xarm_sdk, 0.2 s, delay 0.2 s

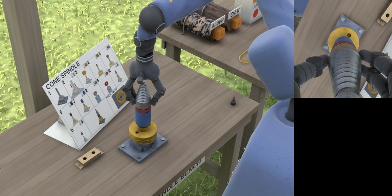R 652 -97 239, 1 0 -100, 88 48 1, 49, tips 0 -35 176, 15 37 178, -15 35 178. Base. Camera -255 856 1297, 53 -57 -62, -73 -69 1
arm.set_servo_cartesian([652.1, -96.7, 239.5, 179.5, 0.3, 118.7])
arm.set_gripper_position(275)
arm.move_thumb(0.0, -35.4, 176.2)
arm.move_index(15.2, 37.4, 178.4)
arm.move_middle(-15.2, 35.4, 178.5)
base.move(0.0, 0.0, 0.0)

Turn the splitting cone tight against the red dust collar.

arm.set_servo_cartesian([651.0, -96.3, 239.5, 179.8, 0.3, 112.8])
arm.set_gripper_position(327)
arm.move_thumb(0.0, -40.4, 176.3)
arm.move_index(15.2, 42.8, 178.5)
arm.move_middle(-15.2, 40.6, 178.6)
base.move(0.0, 0.1, 0.0)
